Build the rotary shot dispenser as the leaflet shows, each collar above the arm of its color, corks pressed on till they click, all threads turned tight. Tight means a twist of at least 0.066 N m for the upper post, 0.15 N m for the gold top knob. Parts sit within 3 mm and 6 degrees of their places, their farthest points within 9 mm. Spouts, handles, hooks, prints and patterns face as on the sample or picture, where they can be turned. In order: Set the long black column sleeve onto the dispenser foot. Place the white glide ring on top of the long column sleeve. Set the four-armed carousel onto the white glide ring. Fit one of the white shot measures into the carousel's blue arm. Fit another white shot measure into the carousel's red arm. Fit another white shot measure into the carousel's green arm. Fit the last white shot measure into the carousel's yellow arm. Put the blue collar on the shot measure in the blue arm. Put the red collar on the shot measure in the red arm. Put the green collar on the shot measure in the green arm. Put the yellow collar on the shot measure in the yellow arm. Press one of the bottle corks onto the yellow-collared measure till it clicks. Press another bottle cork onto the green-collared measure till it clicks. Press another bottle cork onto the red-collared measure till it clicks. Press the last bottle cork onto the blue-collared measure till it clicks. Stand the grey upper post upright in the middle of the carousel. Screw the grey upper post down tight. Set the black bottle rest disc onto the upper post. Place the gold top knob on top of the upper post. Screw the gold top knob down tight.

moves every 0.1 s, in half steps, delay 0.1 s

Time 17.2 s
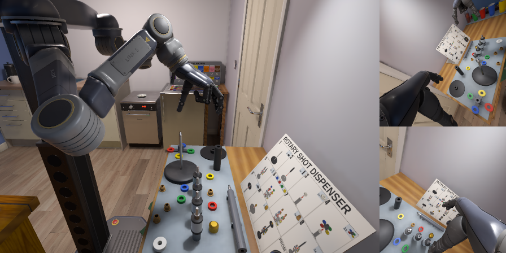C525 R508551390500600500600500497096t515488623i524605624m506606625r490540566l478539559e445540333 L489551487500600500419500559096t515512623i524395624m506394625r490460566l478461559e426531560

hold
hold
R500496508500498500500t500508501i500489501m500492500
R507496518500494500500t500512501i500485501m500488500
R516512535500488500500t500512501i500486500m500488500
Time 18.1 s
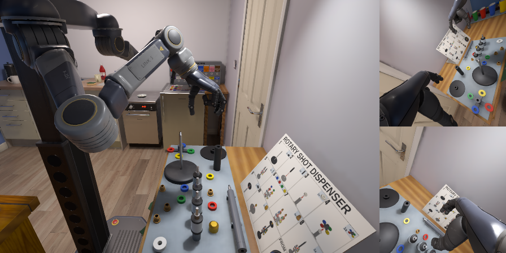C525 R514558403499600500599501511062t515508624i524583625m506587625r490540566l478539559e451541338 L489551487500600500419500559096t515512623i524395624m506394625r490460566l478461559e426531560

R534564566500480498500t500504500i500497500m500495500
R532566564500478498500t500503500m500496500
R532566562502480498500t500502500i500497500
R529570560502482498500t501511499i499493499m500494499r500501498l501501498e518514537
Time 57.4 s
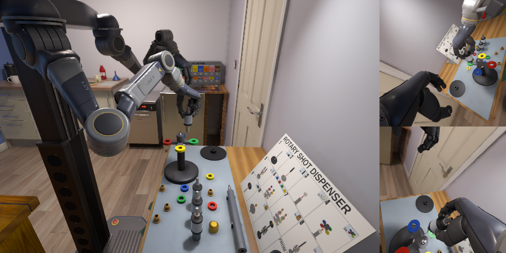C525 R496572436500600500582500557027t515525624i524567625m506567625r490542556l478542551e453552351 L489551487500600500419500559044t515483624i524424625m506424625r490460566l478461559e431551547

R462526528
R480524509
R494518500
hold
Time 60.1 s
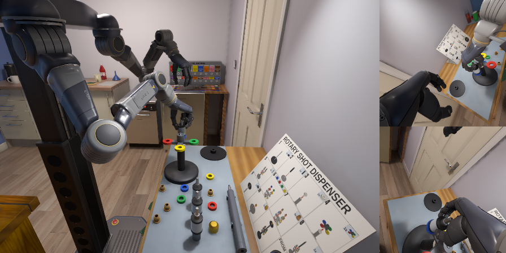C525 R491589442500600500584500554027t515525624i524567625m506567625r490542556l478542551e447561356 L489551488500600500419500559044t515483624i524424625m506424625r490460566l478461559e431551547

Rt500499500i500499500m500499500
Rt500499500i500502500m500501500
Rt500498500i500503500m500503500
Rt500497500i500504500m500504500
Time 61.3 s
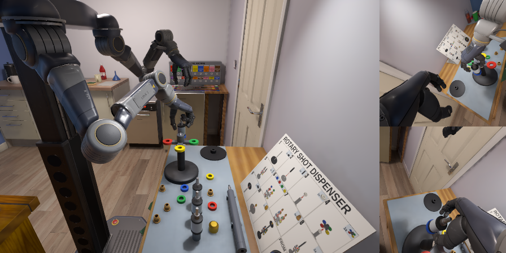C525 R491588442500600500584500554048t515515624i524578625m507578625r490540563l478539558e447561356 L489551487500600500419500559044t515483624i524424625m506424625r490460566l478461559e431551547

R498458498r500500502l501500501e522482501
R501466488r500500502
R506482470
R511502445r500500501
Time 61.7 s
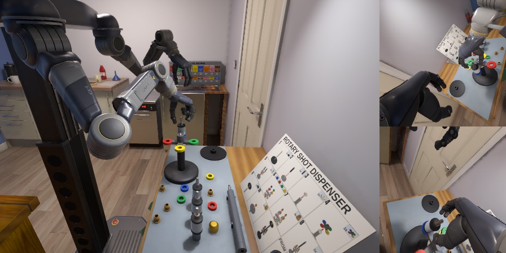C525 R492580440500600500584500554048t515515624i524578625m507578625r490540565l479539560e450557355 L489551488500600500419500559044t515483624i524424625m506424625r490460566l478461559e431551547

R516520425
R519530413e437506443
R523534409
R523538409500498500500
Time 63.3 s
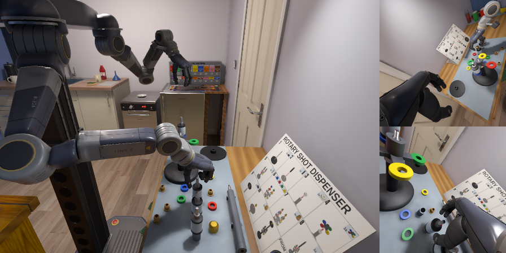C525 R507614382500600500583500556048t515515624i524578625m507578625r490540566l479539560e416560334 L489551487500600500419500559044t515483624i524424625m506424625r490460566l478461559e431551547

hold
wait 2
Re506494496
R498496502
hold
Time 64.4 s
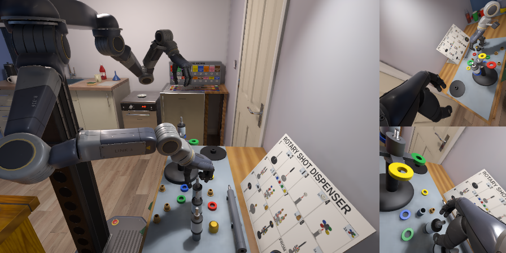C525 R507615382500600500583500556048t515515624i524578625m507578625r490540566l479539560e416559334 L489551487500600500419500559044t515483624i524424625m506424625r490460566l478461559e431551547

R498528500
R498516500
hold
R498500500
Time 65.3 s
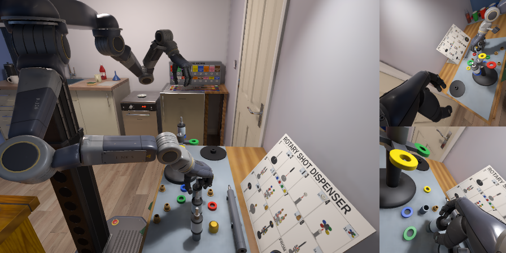C525 R507621382500600500583500556040t515519624i524574625m507574625r490540566l479539560e416561336 L489551487500600500419500559044t515483624i524424625m506424625r490460566l478461559e431551547

Rt500504500i500495500m500495500
Ri500495500m500495500
Rt500504500i500495500m500495500
Rt500504500i500495500m500495500
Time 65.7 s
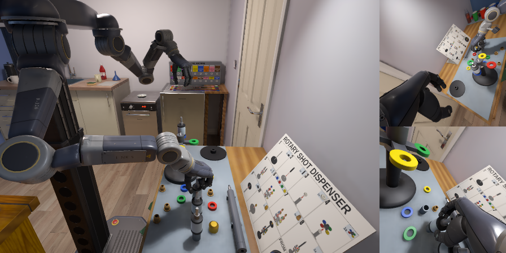C525 R507621382500600500583500556032t515522624i524569625m507569625r490540566l479539560e416561336 L489551487500600500419500559044t515483624i524424625m506424625r490460566l478461559e431551547

Rt500499500i500498500m499500500
Rt500507498i500497499m500497498l500500499
Rt501515496i499495498m500494497r500500497l500500497
Rt501519496i499493498m500492497
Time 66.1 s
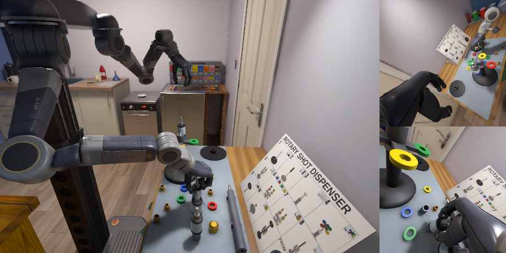C525 R507621382500600500583500556029t515523624i524567625m506567625r490540566l479539559e416561336 L489551487500600500419500559044t515483624i524424625m506424625r490460566l478461559e431551547

R498496500t501513497i499494498m500494498r500500497
R498480500m500493498r500500497l501501498
R496458500t501513497r500500497l501501498
R492432502l501501498
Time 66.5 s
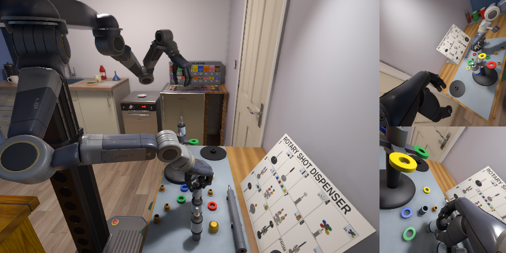C525 R507619382500600500583500556028t515524624i524567625m507567625r490540562l479540556e416561335 L489551487500600500419500559044t515483624i524424625m506424625r490460566l478461559e431551547

R486414507r500500497l500500498e507472476
R469406520500496500500t501515497i499493499m499492498l500500498
R452408531t502517496i499492498m499491497r500501497l500500498
R442416543500494502500t502519495i499491498m499490497l500500498
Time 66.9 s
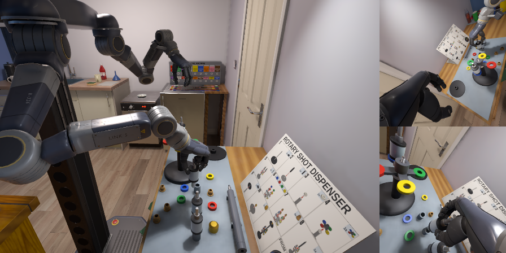C525 R503600385501600500582499557028t515524624i524567625m506567625r490540559l479540553e415556331 L489551487500600500419500559044t515483624i524424625m506424625r490460566l478461559e431551547

R439424552500492502500l500501498
R437430562500492500500r499501499
R438438570500492500500r499501499e526490497
R442446579500492502500e546492503
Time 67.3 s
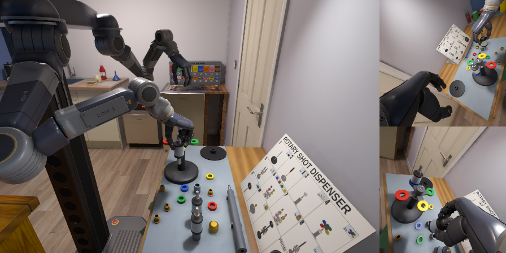C525 R489584397501600500579500561027t515524624i524566625m506567625r490541557l478541551e415554329 L489551487500600500419500559044t515483624i524424625m506424625r490460566l478461559e431551547

R449456587500492502500e565498516
R457468595500492500500r500502499e580502532
R465480598500492500500
R477494585500494502500
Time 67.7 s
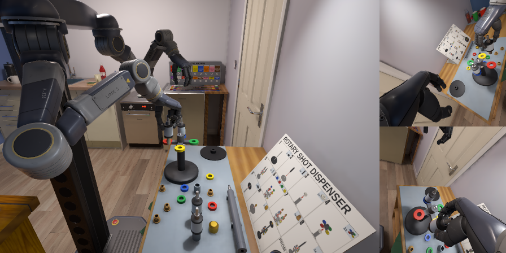C525 R479575417500600499575500566027t515525624i524566625m506567625r490542556l478541551e428553332 L489551487500600500419500559044t515483624i524424625m506424625r490460566l478461559e431551547

R486506565500496500500
R492516537500496500500
R495520512
hold
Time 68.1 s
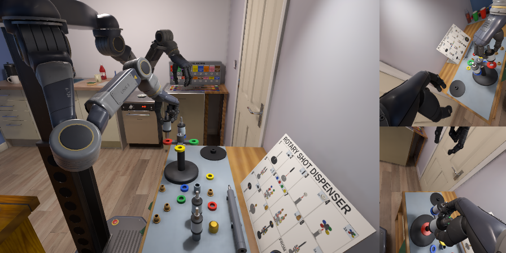C525 R477577429499600499573501568027t515525624i524566625m506567625r490543556l478541551e439555341 L489551488500600500419500559044t515483624i524424625m506424625r490460566l478461559e431551547

R498502496
hold
hold
R498508500500500498500
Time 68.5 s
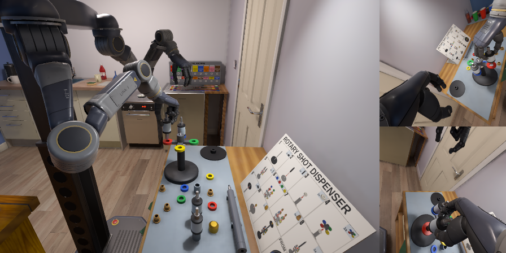C525 R477578429499600499573501568027t515525624i524566625m506567625r490543556l478541551e438556341 L489551487500600500419500559044t515483624i524424625m506424625r490460566l478461559e431551547

R498516500500500496500
R498518498500500496500
R498518498
R498518498
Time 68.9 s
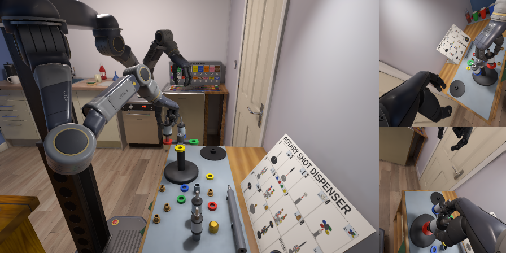C525 R477582429502600499573500568027t515525624i524566625m506567625r490543556l478541551e436557340 L489551487500600500419500559044t515483624i524424625m506424625r490460566l478461559e431551547

R498518498
R498518498
R498518500
R498518500
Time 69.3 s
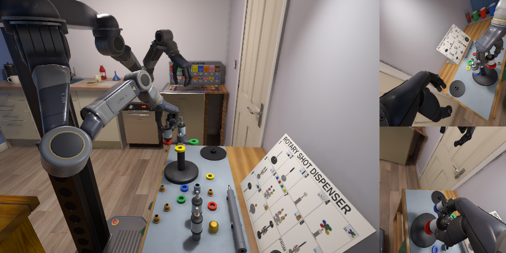C525 R477586428502600499573500568027t515525624i524566625m506567625r490543556l478541551e433559340 L489551487500600500419500559044t515483624i524424625m506424625r490460566l478461559e431551547

R498516498
Re498498496
R498502500t501519495i498490497
hold
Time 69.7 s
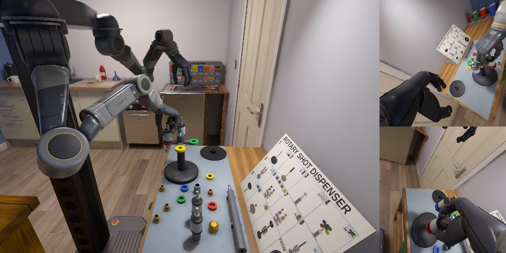C525 R477589428502600499573499568027t516525624i524566625m506567625r490543556l478541551e431559340 L489551487500600500419500559044t515483624i524424625m506424625r490460566l478461559e431551547

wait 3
R498500498
hold
R498500498
hold
hold
Rt500510498i499495499m500495498
R498500498t501500500i500499500m500499500
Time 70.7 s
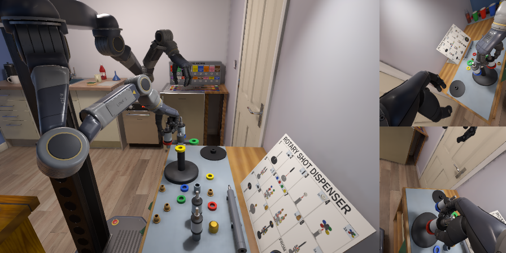C525 R477589428502600499573499568027t515524624i523566625m506567625r490543556l478541551e432559340 L489551487500600500419500559044t515483624i524424625m506424625r490460566l478461559e431551547

Rt500499500i500502500m500502500
Rt500498500i500503500m500503500
Rt500497500i500504500m500504500
Rt500492500i500509500m500509500r500499502l500499502
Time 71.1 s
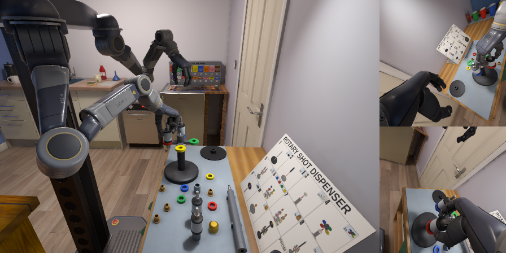C525 R477589428502600499573500568032t515522624i524569625m506569625r490543556l478541551e432559340 L489551487500600500419500559044t515483624i524424625m506424625r490460566l478461559e431551547

Rt500493500r500497503l500499504
Rt500496500i500506500m500506500r500498506l500499503
Rr500499504l501499505
Ri500501500
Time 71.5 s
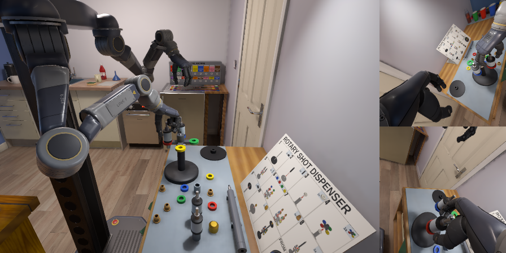C525 R477589428502600499573500568047t515515624i524577625m506577625r490540560l478540555e431559340 L489551487500600500419500559044t515483624i524424625m506424625r490460566l478461559e431551547

R498490500r500500502l501499504
R496474500r500500502l500500502
R498462498r500500502l500500502
R498458496r500500502
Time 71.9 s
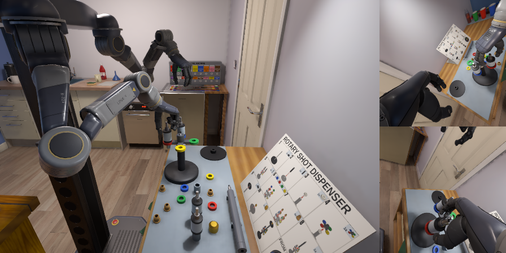C525 R477585428502600499573500568047t515515624i524578625m506578625r490541563l479539559e433559340 L489551487500600500419500559044t515483624i524424625m506424625r490460566l478461559e431551547

R503468484r500500502
R514486463500502500500r500500502
R525504441
R534520422e445480455
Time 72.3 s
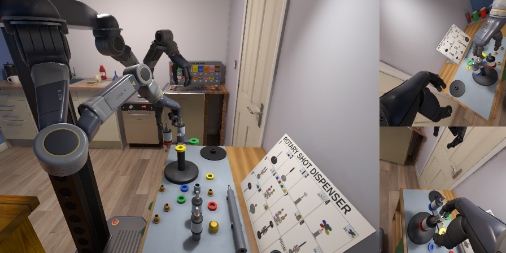C525 R480580423502600499573499568047t515515624i524578625m506578626r490541565l478539560e434556338 L489551488500600500419500559044t515483624i524424625m506424625r490460566l478461559e431551547

R539530410
R541534408500502502500
R539538412
R539540414502502500500
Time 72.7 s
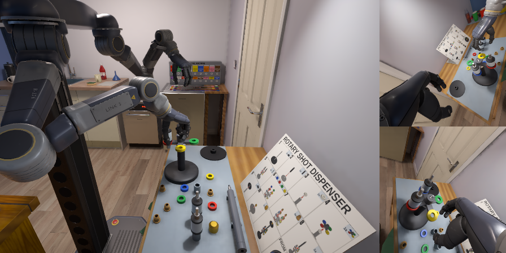C525 R489587404501600499574500567047t515515624i524578625m506578626r490541566l479539560e421552329 L489551487500600500419500559044t515483624i524424625m506424625r490460566l478461559e431551547

R539540414
R539542412500502500500
R539546414
R537550416e498496496
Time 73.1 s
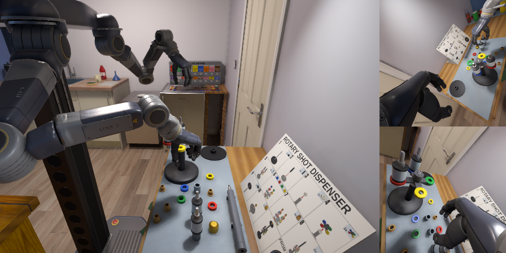C525 R498597385500600500575500566047t515515624i524578625m506578626r490541566l479539560e414551326 L489551487500600500419500558044t515483624i524424625m506424625r490460566l478461559e431551547

R534554422e504500500
R530558432500502500500e508508508
R521554451e511512511
R511544473
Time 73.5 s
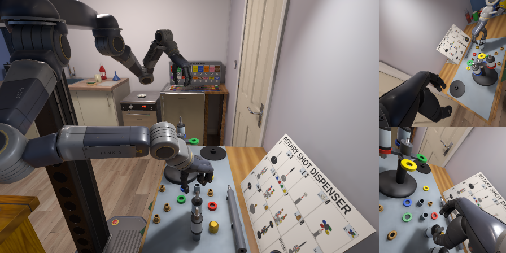C525 R505609368500600501576500565047t515515624i524578625m506578626r490541566l479539560e414551326 L489551487500600500419500559044t515483624i524424625m506424625r490460566l478461559e431551547

R503528490
R500510498
hold
hold
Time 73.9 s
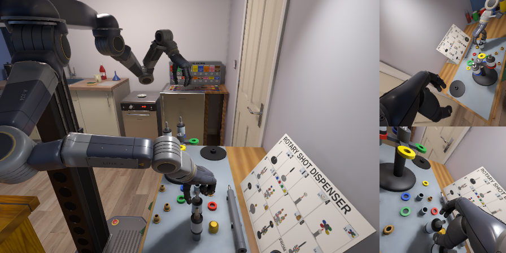C525 R507614366500600500576500566047t515515624i524578625m506578626r490541566l479539560e414553328 L489551487500600500419500559044t515483624i524424625m506424625r490460566l478461559e431551547

hold
hold
hold
R498498502
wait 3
R496514500
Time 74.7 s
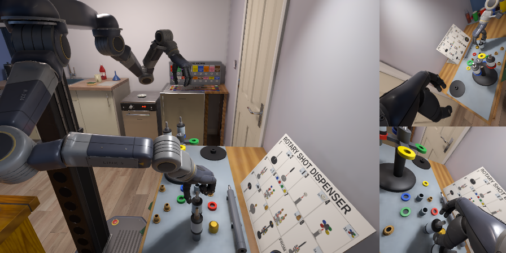C525 R507614366500600500576500565047t515515624i524578625m506578626r490541566l479539560e415553328 L489551487500600500419500559044t515483624i524424625m506424625r490460566l478461559e431551547

R496528500
R498532500
R498528500
R498516500
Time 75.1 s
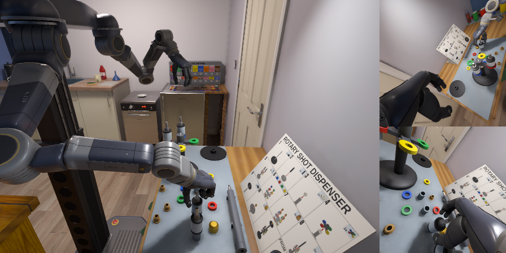C525 R507619366500600500576500566047t515515624i524578625m506578626r490541566l479539560e414555329 L489551487500600500419500559044t515483624i524424625m506424625r490460566l478461559e431551547

hold
hold
Rt500504500i500496500m501495500
Rt500505500i500495500
Rm500495500
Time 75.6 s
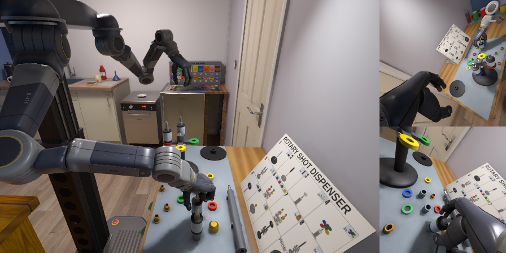C525 R507621366500600500576500566046t515516624i524577625m506577626r490541566l479539560e414556330 L489551487500600500419500559044t515483624i524424625m506424625r490460566l478461559e431551547

Rt500504500i500495500m500494500
Rt500504500i500495500m500495500
Rt499504500m500495500
Rt499504500i500495500m500494500
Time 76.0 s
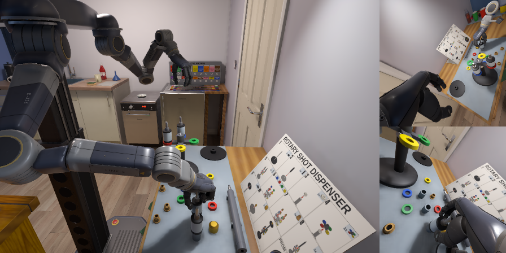C525 R507621366500600500576500565034t516521624i524570625m506570626r490541566l479539560e414556330 L489551487500600500419500559044t515483624i524424625m506424625r490460566l478461559e431551547

Rt499500500i500495500m500499500
Rt500499500i500495500
Rt500505499i500499500m500496499
Rt501514497i499497499m500493498r500500498l500500498
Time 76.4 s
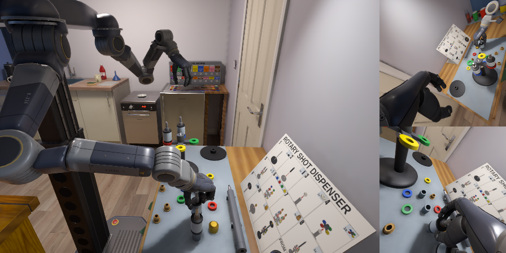C525 R507621366500600500576500565031t515521625i524566626m506568626r490541566l479539560e414556330 L489551487500600500419500559044t515483624i524424625m506424625r490460566l478461559e431551547

Rt501515497r500500497l501500497
R498496500t501515497i499495498m499493497
R498482500t501515497i499494498m499492497r500500497l501501497
R498464500i499493498m499491497r500500497e503482486
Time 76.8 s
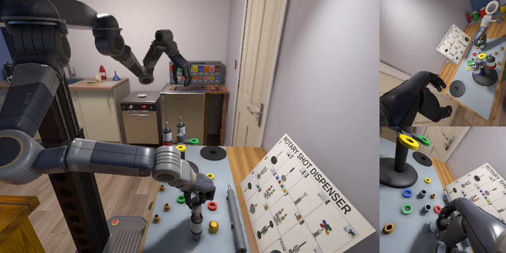C525 R507621366500600500576500566028t515524624i523567625m506567626r490540563l479539557e414556330 L489551487500600500419500559044t515483624i524424625m506424625r490460566l478461559e431551547

R498442502m500491497l500500498
R497426510t501516496r500500497l500500498
R496422530t501518495i499492498m500490496l500500498
R497424554t501520495i499491498m500489496r500501497l500501498
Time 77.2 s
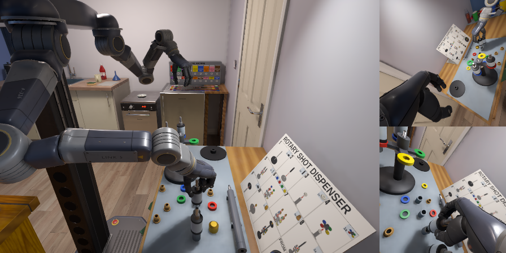C525 R506608368500600500576500565028t515524624i523566625m506567626r490540560l479540554e414552327 L489551487500600500419500559044t515483624i524424625m506424625r490460566l478461559e431551547

R496432574500502500500l500501498e531476490
R495440584l500501498
R495446590r499501498
R495450590498502498500
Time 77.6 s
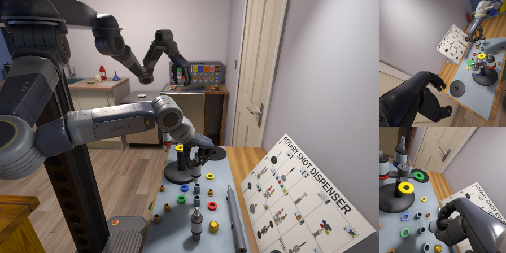C525 R506593384500600500576500565027t515524624i524566625m506567626r490541557l478541552e420547325 L489551487500600500419500559044t515483624i524424625m506424625r490460566l478461559e431551547

R495454592
R493456595e567488520
R493458595
R495460594500502500500
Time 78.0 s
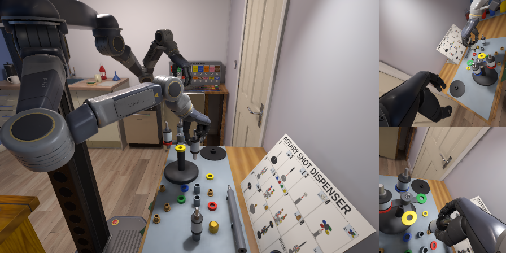C525 R505584404501600499577500564027t515524624i524566625m506567626r490542556l478541551e433545328 L489551487500600500419500558044t515483624i524424625m506424625r490460566l478461559e431551547

R495464594
R493468589500502498500
R494480570e554488541
R495494548
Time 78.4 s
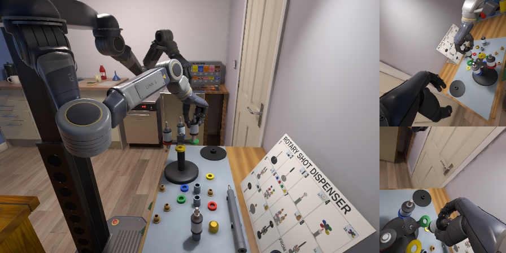C525 R504576424501600498578500563027t515524624i524566625m506567626r490542556l478541551e449543338 L489551487500600500419500559044t515483624i524424625m506424625r490460566l478461559e431551547

R497506522
R496514506
hold
R498502498
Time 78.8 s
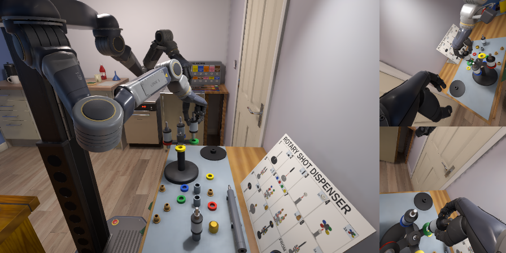C525 R504578429501600498578500563027t515524624i524566625m506567626r490542556l478541551e453543342 L489551487500600500419500559044t515483624i524424625m506424625r490460566l478461559e431551547

R498500498
hold
hold
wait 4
R498508498
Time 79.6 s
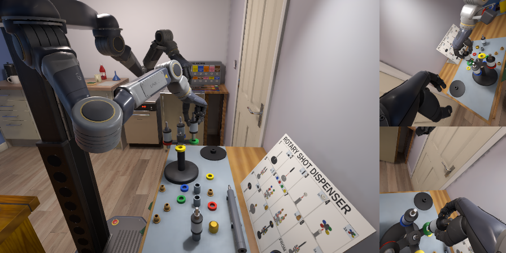C525 R504578429502600499578500563027t515524624i524566625m506567626r490542556l478541551e453543342 L489551487500600500419500559044t515483624i524424625m506424625r490460566l478461559e431551547

R500516498
R500518498
R498516498500502500500
R498516498
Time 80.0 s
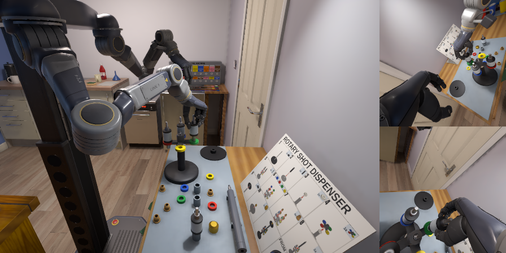C525 R504582429501600499578500563027t515524624i524566625m506567626r490542556l478541551e452545342 L489551487500600500419500559044t515483624i524424625m506424625r490460566l478461559e431551547

R498518498500502500500
R498518496500504500500
R498518496
R498518498500504498500
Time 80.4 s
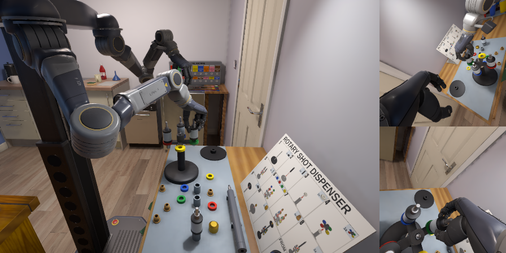C525 R504586429501600498579500561027t515524624i524566625m506567626r490542556l478541551e450547343 L489551487500600500419500559044t515483624i524424625m506424625r490460566l478461559e431551547

R498516498
R498508498500502500500
R498502498
hold
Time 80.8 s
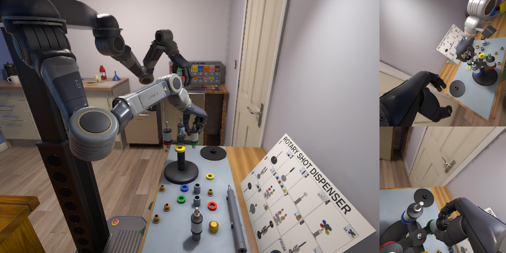C525 R505589428502600498580500559027t515524624i524566625m506567626r490542556l478541551e449549343 L489551487500600500419500559044t515483624i524424625m506424625r490460566l478461559e431551547

hold
Rt500510498i499496499m500494498
Rt501500500i500499500m500499500
Rt500499500i500502500m500501500
Rt500498500i500503500m500503500
Rt500497500i500504500m500504500
Rt500493500i500509500m500509500r500499502l500499502
Rt500493500i500509500m500509500r500499506l500499504
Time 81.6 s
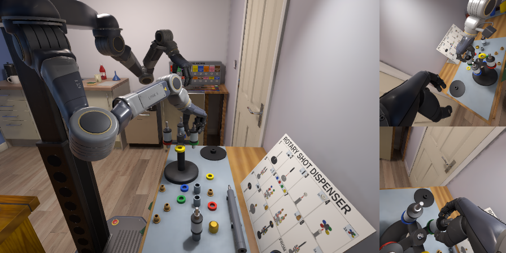C525 R504589428501600498580500560033t515521625i524569625m506570626r490542556l478541551e449549343 L489551487500600500419500559044t515483624i524424625m506424625r490460566l478461559e431551547

Rt500496500r500500505l500499503
Rr500499503l501499505
Rm500500499r500500502l501499504
R498490498r500500502l501499504e508490498
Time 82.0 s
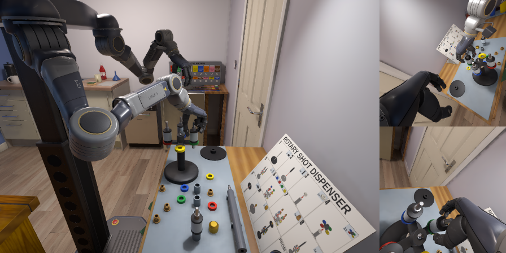C525 R504589428502600498580500560048t515515625i524578625m506578626r490541561l478540555e449549343 L489551487500600500419500559044t515483624i524424625m506424625r490460566l478461559e431551547

R498474498r500500502e512482495
R498462498r500500502
R496456498r500500502
R499464484r500500502
